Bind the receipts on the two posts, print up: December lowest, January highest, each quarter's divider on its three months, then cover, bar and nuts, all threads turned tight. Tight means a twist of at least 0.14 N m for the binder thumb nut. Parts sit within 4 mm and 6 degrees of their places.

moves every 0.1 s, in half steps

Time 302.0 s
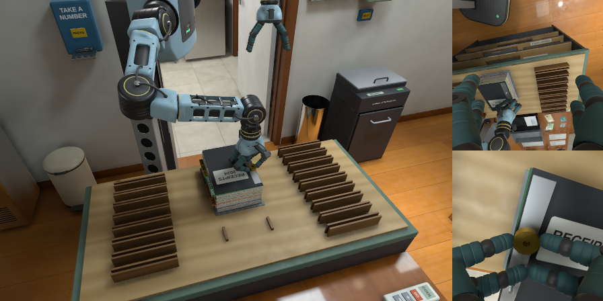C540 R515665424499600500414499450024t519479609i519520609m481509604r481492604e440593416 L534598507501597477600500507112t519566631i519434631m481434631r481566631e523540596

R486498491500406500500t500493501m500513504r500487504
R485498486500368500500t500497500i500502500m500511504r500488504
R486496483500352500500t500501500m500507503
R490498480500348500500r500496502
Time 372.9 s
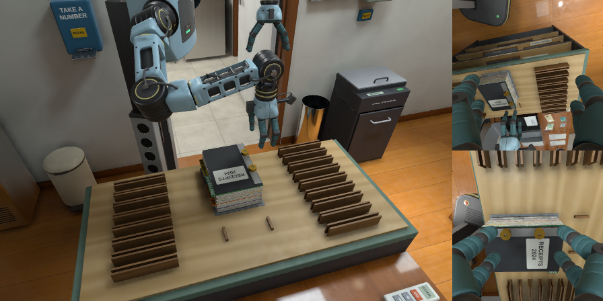C540 R524635429500600500524500403070t519457629i519543630m481543629r481457629e450596417 L534598507501597477600500507112t519566631i519434631m481434631r481566631e522540596

done
